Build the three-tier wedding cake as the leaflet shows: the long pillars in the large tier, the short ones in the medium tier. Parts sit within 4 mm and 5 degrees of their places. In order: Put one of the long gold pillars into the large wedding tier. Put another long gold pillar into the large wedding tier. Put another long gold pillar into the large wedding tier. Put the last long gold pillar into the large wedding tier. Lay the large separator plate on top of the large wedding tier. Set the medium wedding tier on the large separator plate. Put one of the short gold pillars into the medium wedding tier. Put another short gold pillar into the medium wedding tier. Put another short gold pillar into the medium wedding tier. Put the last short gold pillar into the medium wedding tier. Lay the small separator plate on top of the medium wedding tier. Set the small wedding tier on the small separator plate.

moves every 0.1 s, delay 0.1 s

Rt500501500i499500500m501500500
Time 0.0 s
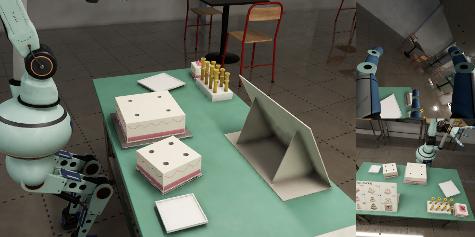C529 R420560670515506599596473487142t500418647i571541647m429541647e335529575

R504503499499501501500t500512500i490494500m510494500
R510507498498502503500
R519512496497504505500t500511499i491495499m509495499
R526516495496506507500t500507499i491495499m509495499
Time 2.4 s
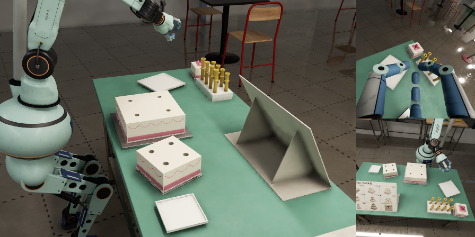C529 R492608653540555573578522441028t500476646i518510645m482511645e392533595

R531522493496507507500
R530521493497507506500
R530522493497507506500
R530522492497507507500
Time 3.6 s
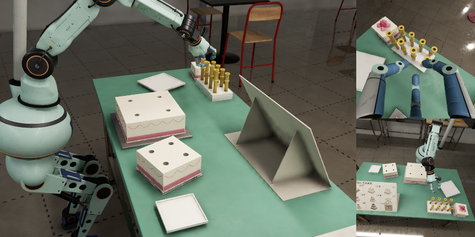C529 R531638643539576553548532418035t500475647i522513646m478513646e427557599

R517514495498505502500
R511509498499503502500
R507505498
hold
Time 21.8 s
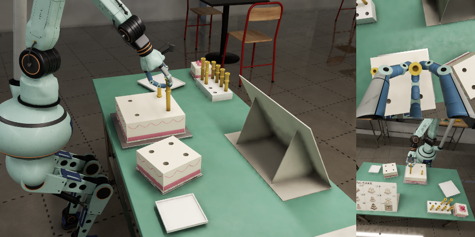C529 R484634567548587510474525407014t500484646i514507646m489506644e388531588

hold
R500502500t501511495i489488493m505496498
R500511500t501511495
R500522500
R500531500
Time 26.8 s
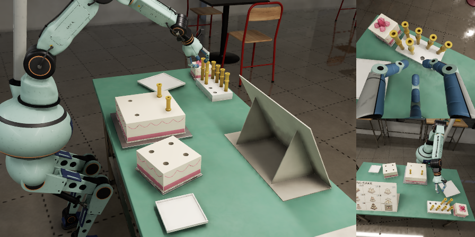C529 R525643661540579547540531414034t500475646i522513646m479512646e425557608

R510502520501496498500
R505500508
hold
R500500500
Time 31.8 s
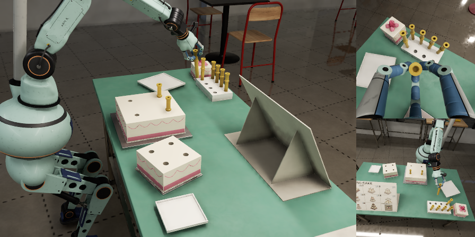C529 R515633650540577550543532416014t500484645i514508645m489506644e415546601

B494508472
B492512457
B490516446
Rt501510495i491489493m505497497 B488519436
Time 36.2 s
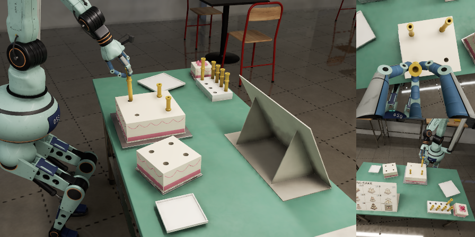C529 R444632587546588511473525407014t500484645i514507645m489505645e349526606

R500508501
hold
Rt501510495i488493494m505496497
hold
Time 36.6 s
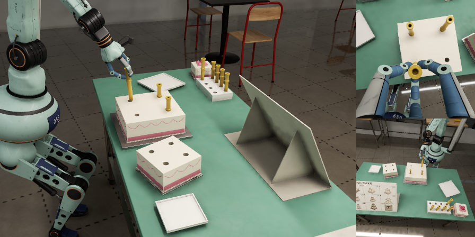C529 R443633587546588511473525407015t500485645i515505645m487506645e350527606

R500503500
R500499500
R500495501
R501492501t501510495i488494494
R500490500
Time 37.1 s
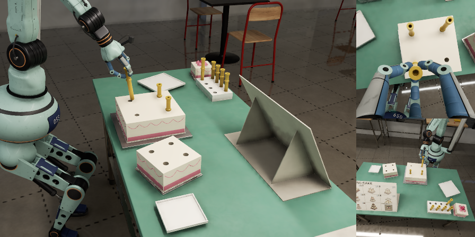C529 R443631587546588511473525407015t500485645i514506645m486506646e349526607

R500491499
R500492500t501510495m507496496
hold
hold
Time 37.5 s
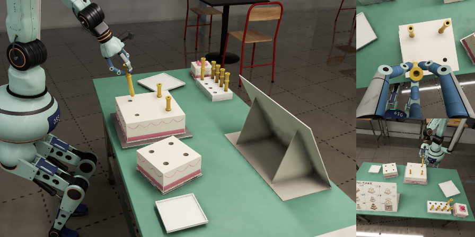C529 R443628587546588511473525407015t500485645i513507645m485506646e347526607

Rt501509496m508496496
hold
hold
hold
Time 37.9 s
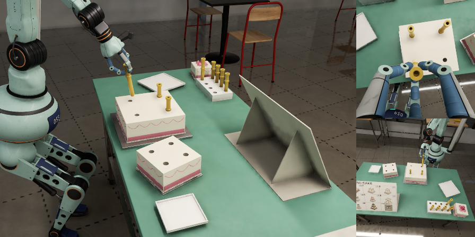C529 R443628587546588511473525407015t500485645i513507645m486506646e347526607

hold
R501501500499497502500t501509496m509496496
R502502500498493503500
R502503500496491504500
R502502500496490504500
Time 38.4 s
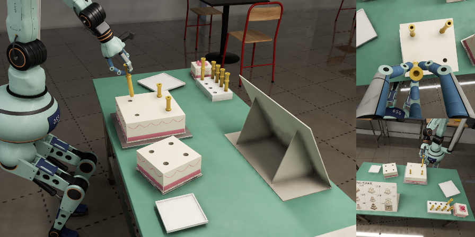C529 R444629587543590512479522405014t500485645i513507645m486506646e350526606

R501503500496489504500
R502503500496490504500t501508496i490493495m510496495
R502502501496492503500
R502501500497493502500
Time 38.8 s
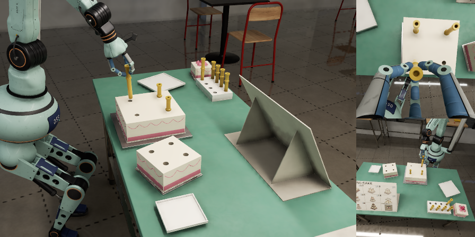C529 R444630587535593511493515401015t500485645i514507645m486507646e353527605

R500501500
hold
hold
hold
Rt501508496i489494494m510496495
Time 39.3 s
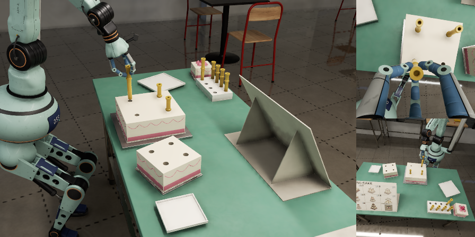C529 R444630587534593512497513401014t500485645i514507645m486507646e354527605

hold
hold
R500503500
R499506500
R499507500
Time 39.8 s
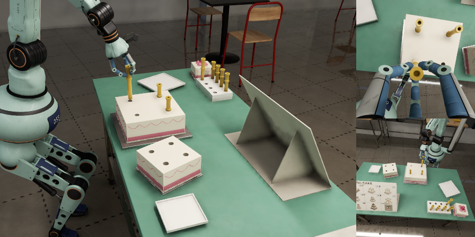C529 R444632587534593512496514401014t500486645i514507645m486507646e354527605

R500507500
R500507500
R500506500t501507496m511496494
R500503500
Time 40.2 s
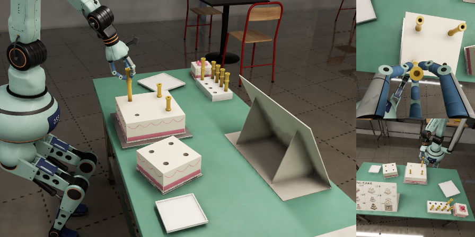C529 R444634587534593512496513401014t500486645i514507645m486507646e356527604

hold
hold
R500511500
R500523500t501507497i489495495
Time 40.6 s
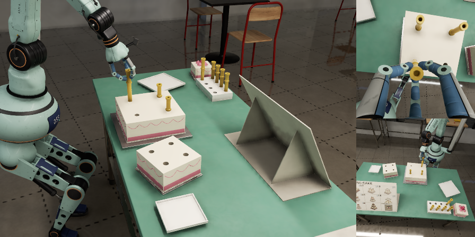C529 R444636587534593512496513401014t500485645i514507645m487507645e357528604

R500533500
R500536500
R499531500
R499523500500500500500
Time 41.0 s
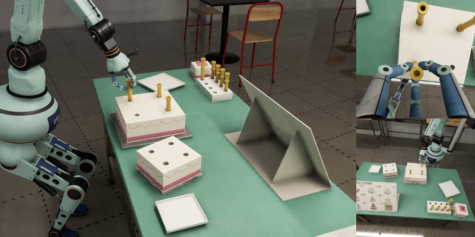C529 R444649587533594512496514401014t500485645i514507645m487507645e366530601

R499516500
R500509500
R500504500
hold
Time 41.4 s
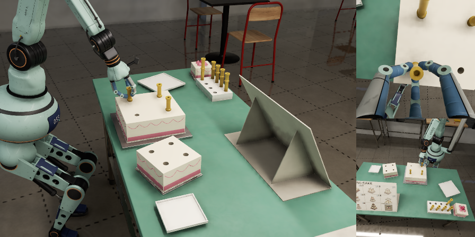C529 R444655587533594512496514401014t500485645i514507645m487507645e370531600

Rt501507497i488495494
hold
Rt501505498i491496496m508497497
Rt500502499i497499499m503499499
Rt500499500i501500500m499501500
Rt500497500i503501500m497502500
Rt500495500i504502500m496503500
Rt500492501i507504500m492505501
Rt500493501m494504501
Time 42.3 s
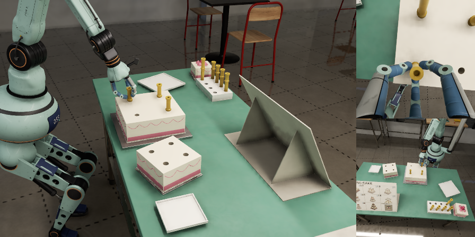C529 R444655587533594512496514401022t500481645i517509646m484509645e370532600

Ri504503501
hold
hold
R497488499
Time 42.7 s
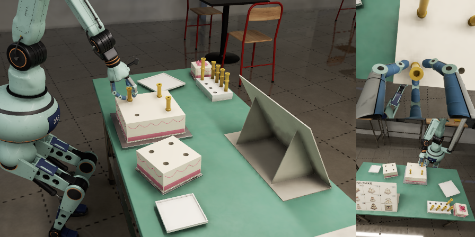C529 R444655587533594512496514401034t500475646i522512647m479512646e370532600

R494476498m499501500
R492470498
R495470500
R504473508501498499500
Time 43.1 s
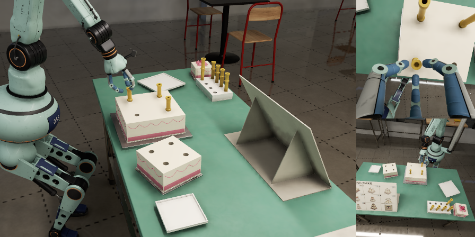C529 R442642587534593512497514401035t500475646i522512647m478513646e360528603

R514478519503497498500
R524485530503496498500
R531492537503496498500
R534498539504497498500
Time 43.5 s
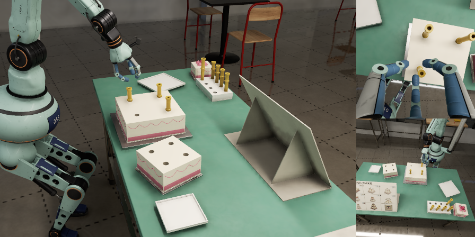C529 R451636599536592517502517401035t500475646i522512647m478513646e360528603

R535501540504497497500
R535502540504497497500
R536503540503497497500
R535504539503497497500
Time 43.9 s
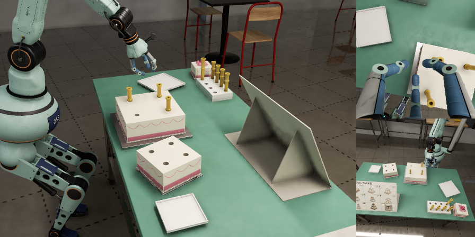C529 R466637616538590522507521403035t500475646i522512647m478513646e371532604

R535504540503497496500
R535504540503498496500
R535504541503498496500
R535505540503497496500
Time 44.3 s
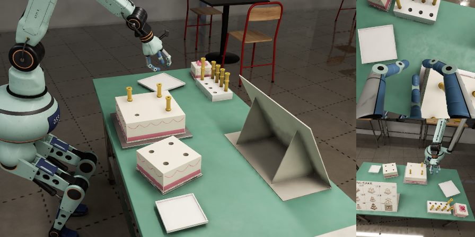C529 R481638633541587527511524404035t500475646i522512647m478513646e383538607

R535505540503497496500
R534504540503498496500
R534504540503498496500
R534505540503497496500
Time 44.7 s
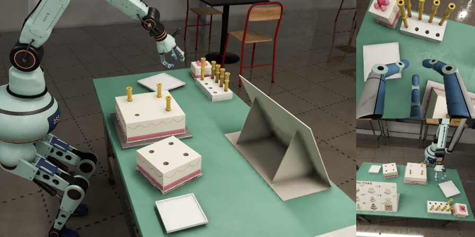C529 R496640650543584531516527405035t500475646i522512647m478513646e395546613

R534505540503497496500
R534505540503498496500
R535505541503498496500
R532506538503498496500
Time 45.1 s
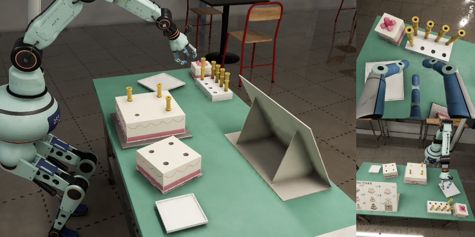C529 R511641668546581536521529407035t500475646i522512647m478513646e406558620

R530506535503498496500
R522504526503498496500
R515502517
R507501508
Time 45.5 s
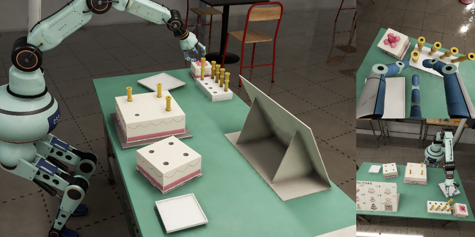C529 R521643680548578540524532408035t500475646i522512647m478513646e413568626

hold
hold
hold
hold
hold
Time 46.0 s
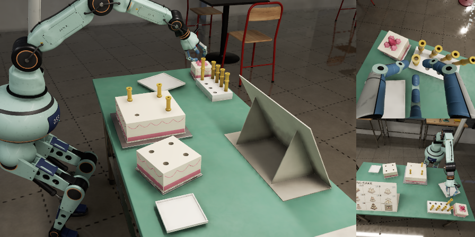C529 R522643680549578540525532408035t500475646i522512647m478513646e414569626

hold
R505509503
R509518506
R510522507501500499500
R508519506
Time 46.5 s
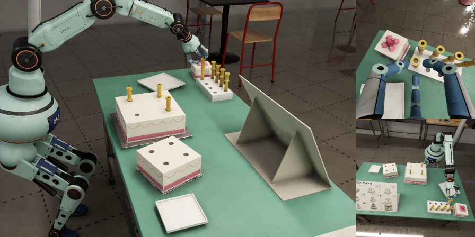C529 R525649682549577540525532409035t500475646i522512647m478513646e417575628

R506516505
R504512504500500500500
R502507502
hold
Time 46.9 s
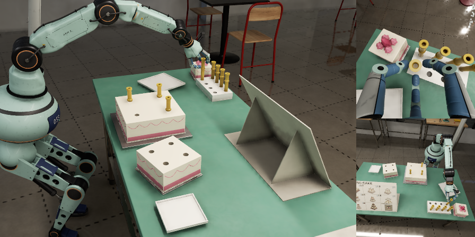C529 R526655684549577541525532409035t500475646i522512647m478513646e419579629

hold
hold
Rt500511501i489494500m509494501
hold
Rt500510500m510494500
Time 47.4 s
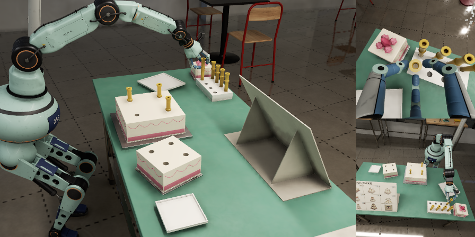C529 R526655684549577541525532409026t500480647i518510647m481511647e419579629

Rt500503498i495497497m505497497
Rt500507496i491494494m507496495
Rt500509495i488492492m509495494
Rt500507497i491493495m506497497
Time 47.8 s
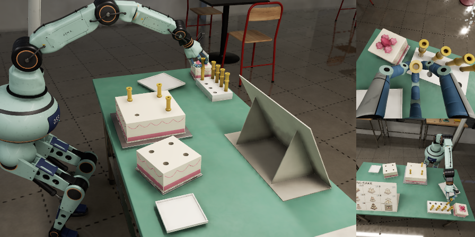C529 R526655684549577541525532409016t500484647i514509647m487507646e419579629

Rt500507496
hold
hold
R501492501
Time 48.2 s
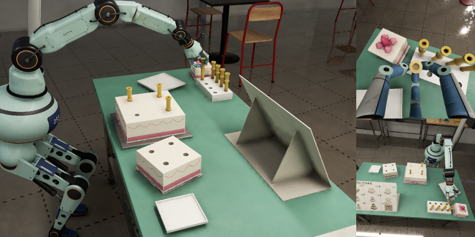C529 R526655684549577540525532409016t500484646i514509646m487507645e419579629

R501483500
R500474499500501500500
R498469496
R494467485499504501500
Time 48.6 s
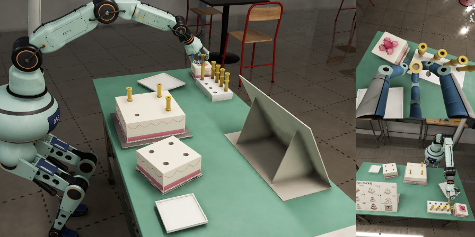C529 R526646684549577540524532408015t500484646i514509646m487507645e417575629

R489468471499507502500i492492494m504499498
R484473461499508502500t500508497i491491494
R482478456499507502500t500509496i490490493m506498497
R481481452498507502500t500510496i489489493m507497497
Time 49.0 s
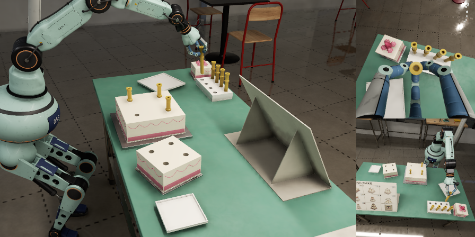C529 R520633667552579534513532406015t500484646i514508646m488507645e408560621

R480484452498507502500t500510495i488489492
R480485451499507502500m507496497
R481485451499507502500i488489492
R481486451499507502500
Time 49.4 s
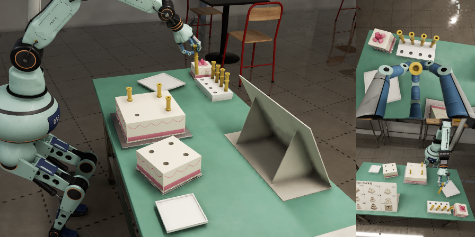C529 R512627649553580528504531405014t500485646i514508646m489506645e398548613

R481485451499507502500
R480484451499507502500
R480485451499507503500
R480485452499508503500
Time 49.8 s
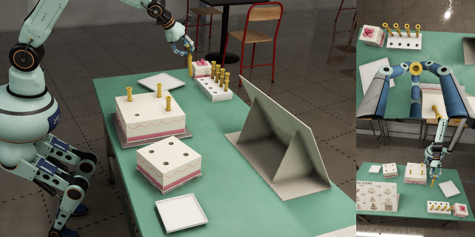C529 R504620628554581522493530405014t500485646i514508646m489506645e388540606

R480486453499508502500t500511495i488488492m505497497
R478487452498508502500
R476489453499507502500
R474492453499508502500
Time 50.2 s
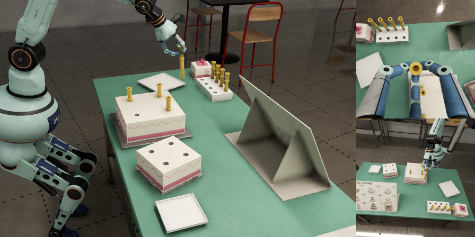C529 R494614607554583515482528406014t500485646i514508646m489506645e378535602

R471495453499509503500
R469500456499508503500
R468504458499508502500i488487492m504498498
R465508458499509502500
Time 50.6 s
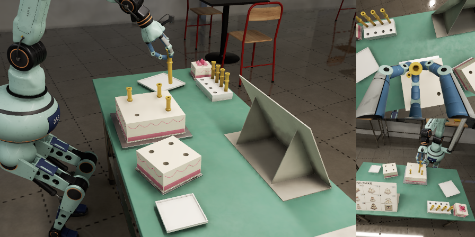C529 R481613587553585508470528409014t500485646i514508646m489506645e368531601

R464511461499509503500
R464515462499508503500
R466517463500508502500
R468520465500508502500
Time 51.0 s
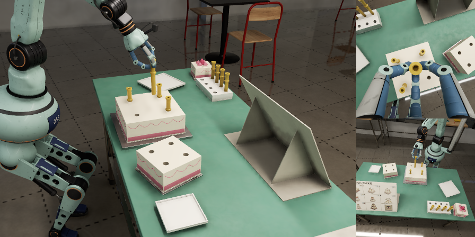C529 R464620568551586501457526414014t500484646i514508646m489506645e362529601

R471520467500508503500t501511495m503498499
R479516475499506502500
R486511483499504501500
R494505492
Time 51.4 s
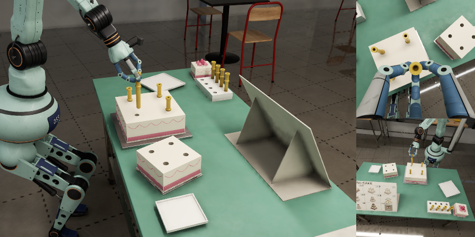C529 R454627557549587496449525418014t500484646i514508646m489506645e361529601

R498501498500501501500
R500500500
hold
hold
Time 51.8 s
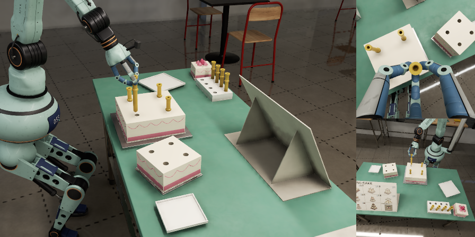C529 R454627557548588496448525419014t500484646i514508646m489506645e362529601

Rt501511495m502498499
hold
hold
R500506501500500499500
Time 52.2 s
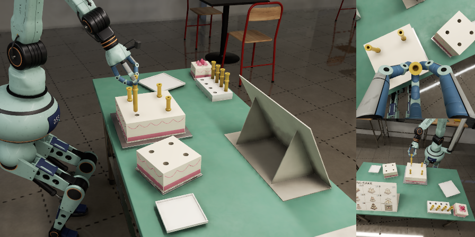C529 R454627557548588496448525419014t500484646i514508646m488506645e362529601

R501512502501500497500
R500512501
R500510500t501511494
R500509500
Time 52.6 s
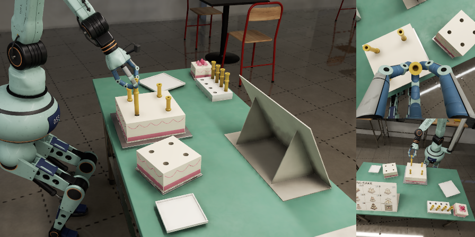C529 R454631557550586497448527419014t500484646i514508646m488506645e363529600

R500508500
hold
hold
hold
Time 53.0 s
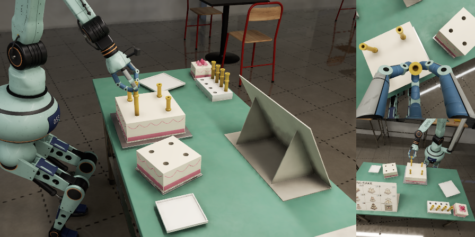C529 R454634557550586497448527419014t500484646i514508646m488506645e364530599

R500511500
R500523500
R500532500
R500535500
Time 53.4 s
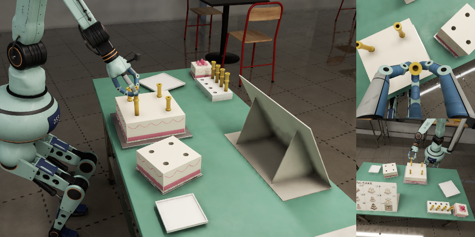C529 R454644557550586497448527419014t500484646i514508646m488506645e369531596

R500532500
R499524501
R499515501
R500509500
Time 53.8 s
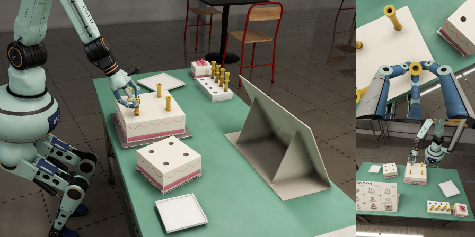C529 R454653557550586497448527419014t500484646i514508646m488506645e375534592

R500504500
hold
hold
hold
Rt500506497i494494496m501499499
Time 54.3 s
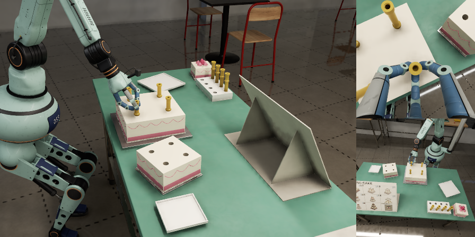C529 R454654557550586497448527419016t500483646i515508646m489506645e376535592

Rt500501500i499500500m501500500
Rt500498500i502501500m498501500
Rt500496500i503502500m496502500
R500501500t500492500i506504500m491505501
Rt500492500i507504500m491505501
Rt500495500i505503500m493504501
Ri502501500m497503501
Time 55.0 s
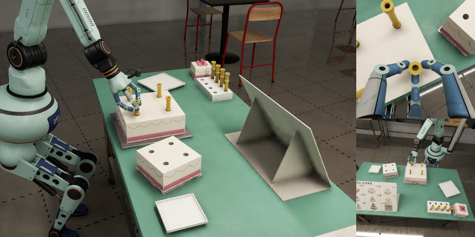C529 R454654557550586497448527419032t500475646i521512646m481510646e376535592

hold
hold
R495488501m499500500
R490476501
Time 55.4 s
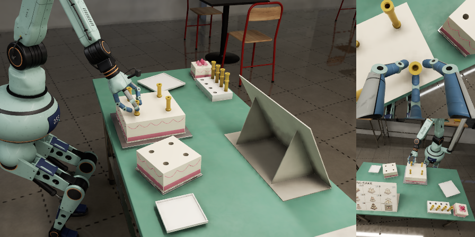C529 R453652557550586497448527419035t500474646i522512646m479513647e374534593

R488470502499499500500
R489469506498498499500
R493468519494494497500
R498468534491489494500
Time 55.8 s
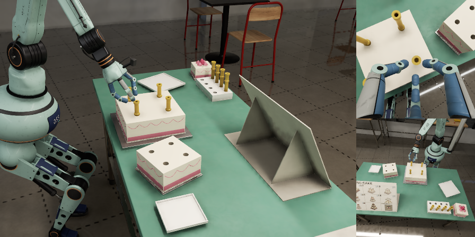C529 R449640559552585496451526417035t500474646i522512646m478512646e362529601

R504472544490487493500
R507479548491487493500
R509485551493488493500
R509489553494488493500
